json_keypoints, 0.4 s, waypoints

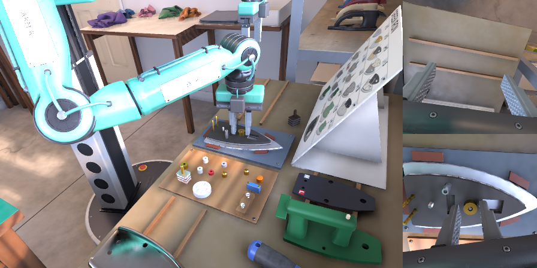R 491 -215 843, 0 0 -100, 99 -12 0, 26. L 515 44 987, -1 0 -100, 33 94 0, 91. Base. Camera 528 -793 1254, -20 79 -58, 98 17 -11
{"right": {"points": [490.8, -214.5, 963.5, 467.8, -211.9, 843.5, 513.5, -217.3, 843.4]}, "left": {"points": [516.3, 43.5, 1107.2, 533.4, 96.3, 987.2, 497.0, -8.7, 987.2]}, "base": [0.0, 0.0, 0.000]}

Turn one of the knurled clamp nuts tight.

{"right": {"points": [491.7, -214.1, 963.4, 468.8, -218.8, 843.5, 513.9, -209.6, 843.3]}, "left": {"points": [516.6, 43.4, 1107.0, 533.8, 96.3, 987.0, 497.3, -8.7, 987.0]}, "base": [0.0, 0.1, 0.000]}
